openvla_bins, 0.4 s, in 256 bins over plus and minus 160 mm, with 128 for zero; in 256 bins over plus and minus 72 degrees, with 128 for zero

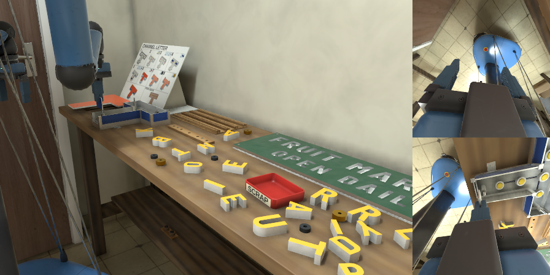R -382 -140 1241, 2 95 32, 81 -20 55, 2. L -678 -138 1236, 1 95 31, 95 10 -31, 94. Base. Camera 360, -1 -95 -32

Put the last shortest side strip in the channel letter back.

118 139 133 128 128 128 0 128 128 128 128 128 128 255 128 128 128
